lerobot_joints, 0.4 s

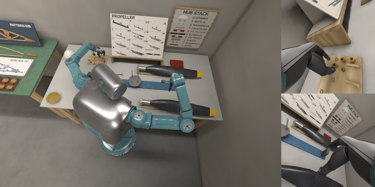R joints 93 66 -44 119 85 -97 34, 452 -293 355, 0 0 -100, 97 26 0, 96, tips 15 -12 123, 21 106 124, 4 106 125. L joints 53 68 -45 62 96 -52 -36, 541 557 61, 0 0 -100, -96 26 0, 16, tips 16 -25 124, 16 -69 125, 6 -43 74. Torso joints 274. Base. Camera -152 -368 1199, 41 23 -88, 55 -83 4
{"right_j1.pos": 92.6, "right_j2.pos": 65.7, "right_j3.pos": -43.6, "right_j4.pos": 118.9, "right_j5.pos": 85.3, "right_j6.pos": -97.0, "right_j7.pos": 34.3, "right_grip.pos": 100, "right_thumb_x.pos": 15.0, "right_thumb_y.pos": -12.0, "right_thumb_z.pos": 123.1, "right_index_x.pos": 21.2, "right_index_y.pos": 105.6, "right_index_z.pos": 124.3, "right_middle_x.pos": 4.0, "right_middle_y.pos": 106.3, "right_middle_z.pos": 125.3, "left_j1.pos": 52.8, "left_j2.pos": 68.3, "left_j3.pos": -44.6, "left_j4.pos": 61.6, "left_j5.pos": 96.3, "left_j6.pos": -52.1, "left_j7.pos": -35.7, "left_grip.pos": 17, "left_thumb_x.pos": 15.6, "left_thumb_y.pos": -24.9, "left_thumb_z.pos": 124.0, "left_index_x.pos": 15.8, "left_index_y.pos": -69.1, "left_index_z.pos": 124.9, "left_middle_x.pos": 5.8, "left_middle_y.pos": -43.4, "left_middle_z.pos": 74.2, "t1.pos": 273.6, "forward.pos": 0.0, "left.pos": 0.0, "turn_left.pos": 0.0}

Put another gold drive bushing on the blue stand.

{"right_j1.pos": 92.6, "right_j2.pos": 65.7, "right_j3.pos": -43.6, "right_j4.pos": 118.9, "right_j5.pos": 85.3, "right_j6.pos": -97.0, "right_j7.pos": 34.3, "right_grip.pos": 100, "right_thumb_x.pos": 15.0, "right_thumb_y.pos": -12.0, "right_thumb_z.pos": 123.1, "right_index_x.pos": 21.2, "right_index_y.pos": 105.6, "right_index_z.pos": 124.3, "right_middle_x.pos": 4.0, "right_middle_y.pos": 106.3, "right_middle_z.pos": 125.3, "left_j1.pos": 50.5, "left_j2.pos": 66.1, "left_j3.pos": -44.3, "left_j4.pos": 58.9, "left_j5.pos": 96.9, "left_j6.pos": -49.7, "left_j7.pos": -38.2, "left_grip.pos": 17, "left_thumb_x.pos": 15.8, "left_thumb_y.pos": -25.6, "left_thumb_z.pos": 124.0, "left_index_x.pos": 15.7, "left_index_y.pos": -69.0, "left_index_z.pos": 124.8, "left_middle_x.pos": 5.7, "left_middle_y.pos": -43.4, "left_middle_z.pos": 74.4, "t1.pos": 273.6, "forward.pos": 0.0, "left.pos": -0.1, "turn_left.pos": 0.0}
